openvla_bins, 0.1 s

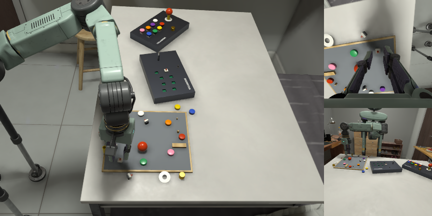R -126 134 837, -7 65 76, -99 -15 3, 27. Camera 789, 7 -65 -76

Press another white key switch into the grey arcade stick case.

128 130 131 128 126 126 57
